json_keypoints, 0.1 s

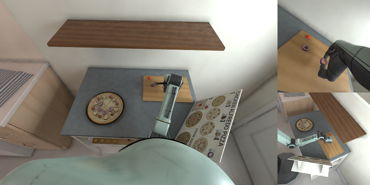R 707 107 43, 3 1 -100, 96 28 3, 13, tips 22 34 129, 23 77 130, 8 53 80, -13 50 71. Base. Head 26 54. Camera 96 32 772, 53 26 -81, 44 -90 0
{"arm": {"points": [702.8, 106.4, 162.7, 691.1, 102.5, 42.3, 722.3, 111.7, 43.3], "thumb": [22.2, 33.8, 128.7], "index": [23.4, 77.5, 130.1], "middle": [7.8, 53.3, 80.1], "ring": [-13.2, 50.0, 71.2]}, "base": [0.0, 0.0, 0.000], "head": [0.455, 0.937]}

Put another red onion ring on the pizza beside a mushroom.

{"arm": {"points": [703.5, 109.1, 166.7, 691.1, 105.6, 46.5, 719.1, 114.1, 46.9], "thumb": [22.2, 34.9, 127.3], "index": [23.4, 75.1, 129.3], "middle": [7.8, 53.3, 80.0], "ring": [-13.1, 49.8, 71.5]}, "base": [0.1, -0.1, 0.000]}
